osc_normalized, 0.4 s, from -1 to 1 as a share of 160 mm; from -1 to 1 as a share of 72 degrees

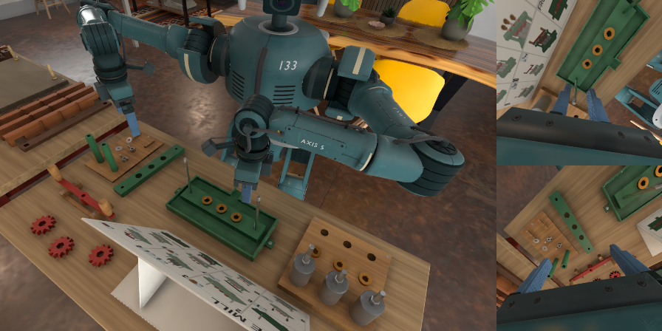R 309 -308 1027, 0 0 -100, 54 84 0, 110. L 370 70 986, 1 -1 -100, -98 -21 -1, 30. Base. Camera 740 201 1475, -66 -24 -72, -38 92 5

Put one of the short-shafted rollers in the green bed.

[0.000, 0.000, 0.000, 0.000, 0.000, 0.000, -1.00, 0.087, 0.236, 0.148, 0.001, 0.000, 0.020, 0.45, 0.000, 0.000, 0.000]
